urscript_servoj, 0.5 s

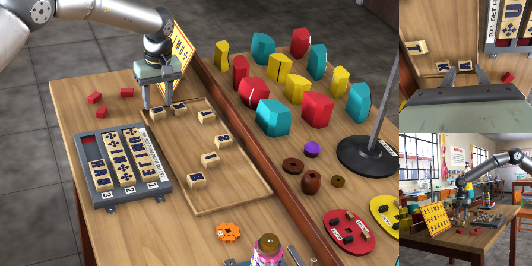R joints -30 51 -2 70 2 59 114, 608 312 833, 0 0 -100, -100 -6 0, 47. Torso joints 447. Base. Camera 277 -789 1643, 30 73 -62, 94 -34 5
servoj([-0.5248, 0.8900, -0.0413, 1.2151, 0.0380, 1.0357, 1.9925])
rq_move(147)
set_torso([0.447])
set_base([0.000, 0.000, 0.0000])

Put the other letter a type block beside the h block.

servoj([-0.5195, 0.9213, -0.0349, 1.2290, 0.0342, 0.9874, 1.9596])
